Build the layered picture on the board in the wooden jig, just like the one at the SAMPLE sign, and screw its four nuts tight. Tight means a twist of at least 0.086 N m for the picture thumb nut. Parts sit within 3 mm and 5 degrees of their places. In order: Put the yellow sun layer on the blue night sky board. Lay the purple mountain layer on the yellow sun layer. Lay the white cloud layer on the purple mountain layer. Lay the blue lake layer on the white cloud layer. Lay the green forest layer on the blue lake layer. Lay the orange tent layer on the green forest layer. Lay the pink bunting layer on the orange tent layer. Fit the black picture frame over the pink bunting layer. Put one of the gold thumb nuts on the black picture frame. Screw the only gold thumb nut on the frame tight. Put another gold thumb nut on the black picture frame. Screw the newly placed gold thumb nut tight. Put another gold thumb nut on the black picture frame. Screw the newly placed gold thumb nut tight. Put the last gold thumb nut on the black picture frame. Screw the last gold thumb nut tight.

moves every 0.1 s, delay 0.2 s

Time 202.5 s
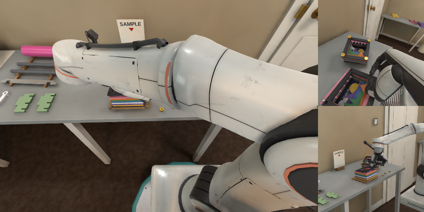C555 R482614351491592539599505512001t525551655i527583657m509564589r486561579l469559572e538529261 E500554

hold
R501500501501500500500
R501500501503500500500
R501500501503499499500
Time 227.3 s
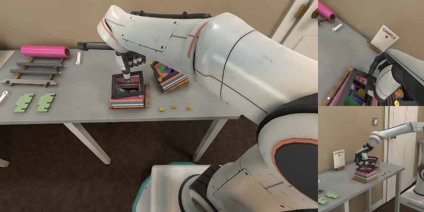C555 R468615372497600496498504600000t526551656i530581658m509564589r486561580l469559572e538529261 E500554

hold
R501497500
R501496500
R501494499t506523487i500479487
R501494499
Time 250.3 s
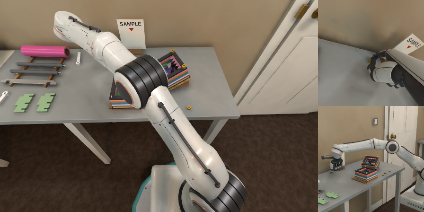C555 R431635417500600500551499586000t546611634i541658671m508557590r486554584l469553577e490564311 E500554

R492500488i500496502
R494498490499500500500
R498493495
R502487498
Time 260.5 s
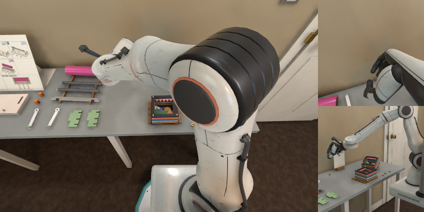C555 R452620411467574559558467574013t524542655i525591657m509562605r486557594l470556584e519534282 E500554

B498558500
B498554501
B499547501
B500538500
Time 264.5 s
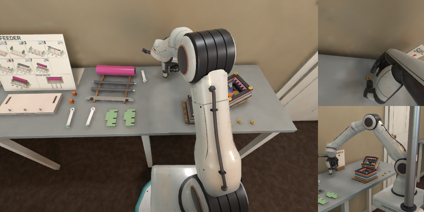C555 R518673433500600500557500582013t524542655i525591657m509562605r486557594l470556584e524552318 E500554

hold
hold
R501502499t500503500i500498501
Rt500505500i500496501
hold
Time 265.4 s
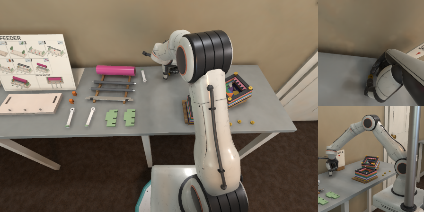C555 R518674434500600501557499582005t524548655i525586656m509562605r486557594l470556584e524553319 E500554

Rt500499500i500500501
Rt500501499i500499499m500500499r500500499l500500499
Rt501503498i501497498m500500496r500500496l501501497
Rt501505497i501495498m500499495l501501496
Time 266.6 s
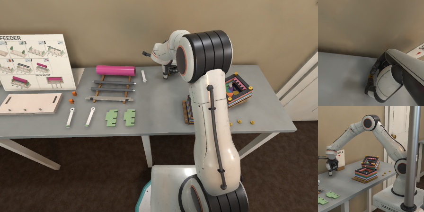C555 R518673433500600501557499582001t524550654i526582656m509562593r486558582l469558575e524553319 E500554

R500488499m500502498r500502498l500501498
R500479499
R502471497
R507467485500499500500m500501499r499502499
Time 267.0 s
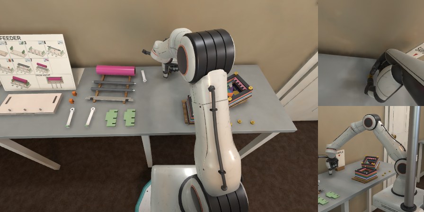C555 R518667433500600501557499582002t525550654i526582656m509563590r486560580l469560572e525551317 E500554

R514468470
R519475459500498500500
R522484452499498500500
R523489450
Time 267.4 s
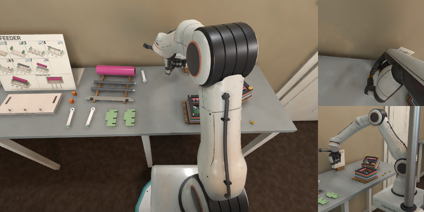C555 R524655419500600502555498584002t525550654i526582656m509564589r485561579l469560572e529541303 E500554

R522490453499499500500i501494497
R518492462
R513494472498499500500
R511496476498499500500
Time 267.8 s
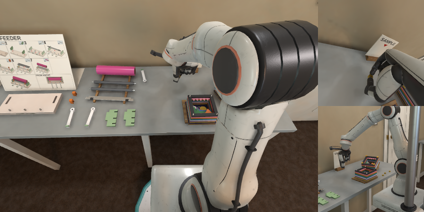C555 R531651403500600502554498584002t525550654i526582656m509564589r485561579l469560572e534532285 E500554

R512495474
R516492465499499500500
R520489456499498500500
R521490453
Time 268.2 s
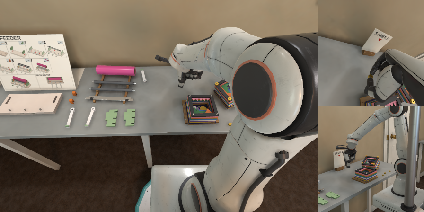C555 R538648388500600501552499585002t525550654i526582656m509564589r485561579l469560572e537530272 E500554

R520493457499499500500
R514503470
R507511486
R502510495
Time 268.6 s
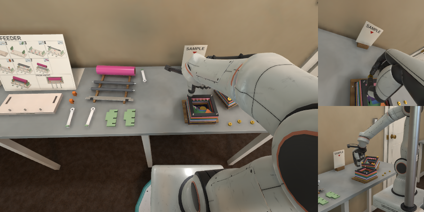C555 R544647373500600502550499586002t525550654i526582656m509564589r485561579l469560572e539529253 E500554

hold
R500500500
hold
hold
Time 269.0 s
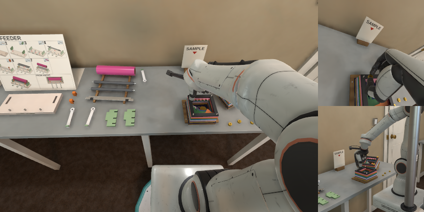C555 R545649372500600501551500586002t525550654i526582656m509564589r485561579l469560572e539529254 E500554

hold
hold
R500501500
hold
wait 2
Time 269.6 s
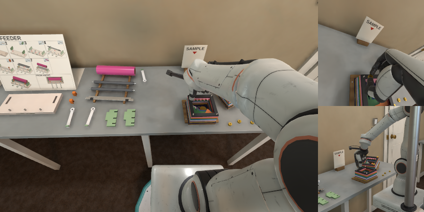C555 R545650372500600500551500586002t525550654i526582656m509564589r485561579l469560572e539529254 E500554

R494501503
R488503505500499500500
R491505505
R497505503
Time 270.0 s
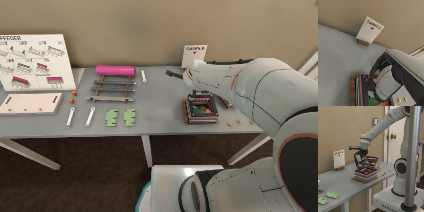C555 R542650373500600500550500587002t525550654i526582656m509564589r485561579l469560572e539529256 E500554

R500504501
R501503500
hold
hold
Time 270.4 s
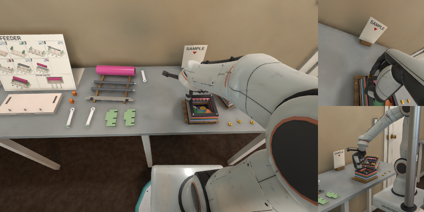C555 R542652374500600500550500587002t525550654i526582656m509564589r485561579l469560572e539529259 E500554

hold
R500502499
R500503499
R501502500
hold
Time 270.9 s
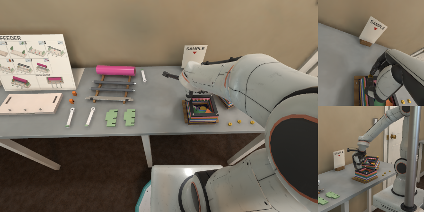C555 R542653374500600500550500587002t525550654i526582656m509564589r485561579l469560572e539529259 E500554

hold
hold
R500500499500514500500t500509497i502491495m500500501
R499500498500529500500t500512496i502488494
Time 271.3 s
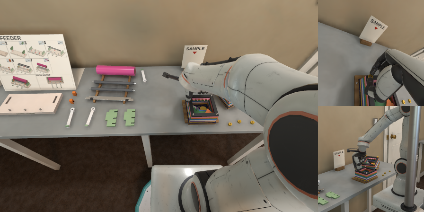C555 R542654374500600500552500585002t525550654i526582656m509564589r485561579l469560572e539529260 E500554

R498500499500538500500
R498500499499544500500m500500499
R498500500499550500500t502511495
R498501501499553500500
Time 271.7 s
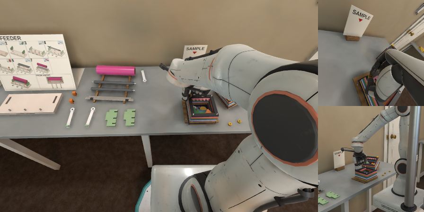C555 R541653373500600501592500539001t523551655i526582656m509564589r485561579l469560572e536529271 E500554

R498501501499554500500
R499501502498556501500
R499501502498558501500
R500501502499557501500t502510496i502489494
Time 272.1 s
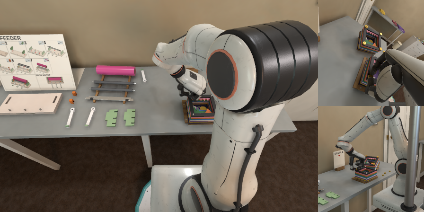C555 R540653373500600501590500457001t524551654i526582656m509564589r485561579l469560572e530536293 E500554

R501501503500557501500
R501501503500557501500
R502502502500556502500
R503502502500556502500t502509496i502490494
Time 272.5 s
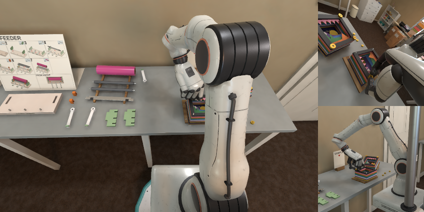C555 R540653374502600501524500403001t524551655i526582656m509564589r485561579l469560572e533545310 E500554

R504501502500552502500t501504498i501495498
R504501501501544502500t500499500i500500501
R503501500501528502500i500500501
R502500500501511502500t500498501i500501500
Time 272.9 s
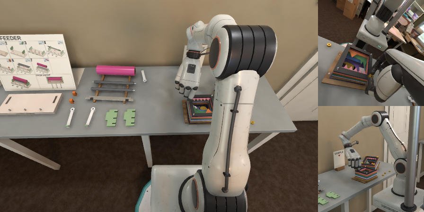C555 R540654374502600499459500409002t523550654i526583656m509564589r485561579l469560572e542547314 E500554

Rt500497500i500501499
R501499500501500501500t500497500i500502499
hold
R499498499500488500500
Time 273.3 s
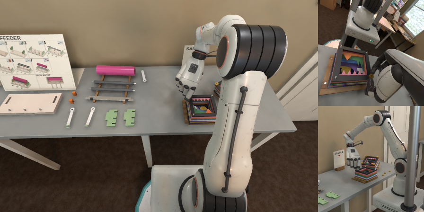C555 R540654375500600500450500413007t523547655i525586656m509564589r485561579l469560572e544546313 E500554

R498496498500471500500
R498496498500457500500r501500500l499500500
R498498498500448499500m500499504r501499502l499499502
R498499498500444498500t501500500m500499508r501495505l501497507
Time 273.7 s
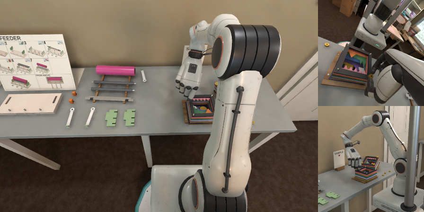C555 R540653374499600501487500401008t523546655i525587656m509564589r486561579l468560572e539546313 E500554

R499499498500442498500m500499508r500499507l501498505
R500499497499443498500m500500508r499499506l502497505
R500498497499442498500m500500503r499499503l502498504
R501498498500443499500m500500503r500500503
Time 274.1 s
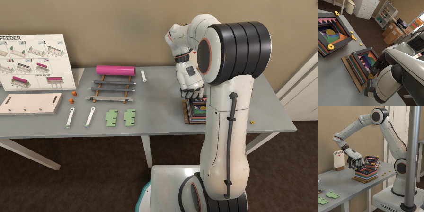C555 R540653373499600500567501426007t524546655i525587656m509563598r486559587l469556578e531541304 E500554

R501498498500443499500m500500503r500500503l501500503
R501498497501443499500r500500503
R501498497501446499500t500501500m500499504r500499504l500500503
R502499498501447500500i500499500
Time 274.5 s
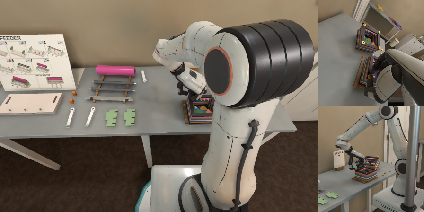C555 R541653373499600499600501503007t524546655i525587656m509563602r486558591l470555583e532532284 E500554

R502499499501450500500t501505498i501495498m500500499r500500499l500501499
R502499499502455500500t501508497i501492497m500500495r500500496l501501496
R502499499502462500500t500503501i499501501m500500501r500500501l500500501
R502499499502473500500t499498501i499501501l500500502
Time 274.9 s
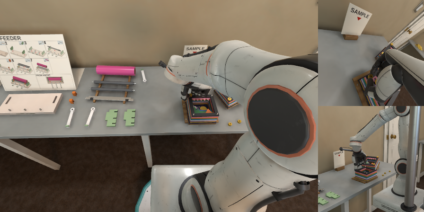C555 R541653373500600499564501577001t525550653i526583655m509562601r486557590l470556582e538529264 E500554

R501499499501488500500t500501499i500498499m500500501r500500501l500501500
Rt500501499i500497499m500500497r500501497l501501497
Rt500502499i500496499m500500496l501500497
Rt500502500r500501497l500500498
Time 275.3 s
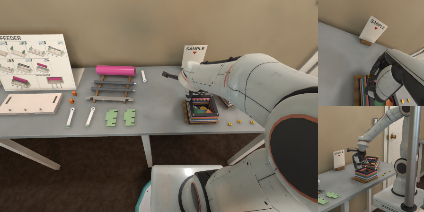C555 R542653373501600500550500587001t525550653i526583655m509562603r486557592l470556582e539529259 E500554

R501500499501506500500
R501501499500519500500m500500499l500500499
R500501499500532501500t500503499i500497499
R499501499500541500500
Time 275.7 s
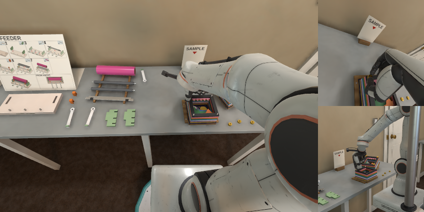C555 R542652373500600500561500579000t524550654i526582655m509562600r486558589l469556580e539529261 E500554

R498502499499546500500t501503499
R497502500499551500500
R497502500499554500500t502504498i501497499m499501499r500500499l501500499
R497502501498556500500t502505498m500501498r500500498l501501498
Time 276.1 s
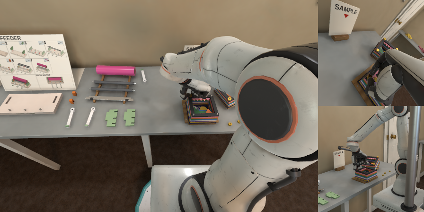C555 R541652373500600502599500511000t524551654i526582655m509562600r486558589l470556580e534530277 E500554

R498502502498557501500i501496499m500500498r500501498
R499502502499557501500t501506498i500495499m500500498r499501498l500501498
R500502502499557501500t501507497i500494498m500500498r499501498
R500503502499557501500t502507497m500500498r500500498
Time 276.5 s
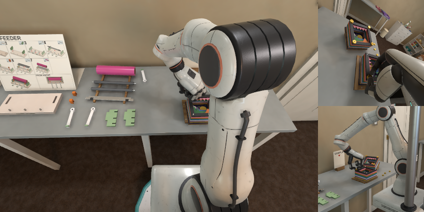C555 R540652373501600502573500431000t524551654i526582656m509562597r486559586l470557578e530539300 E500554

R501503503499557502500t502508496i501493497m500500498r500500498l500500499
R501503503500557502500m500500498r500501498l500500498
R502503502500555502500t501506497i501495498r500501499l500500499
R502502501501549502500t500502500i500498500m500500501r500500501l500500501
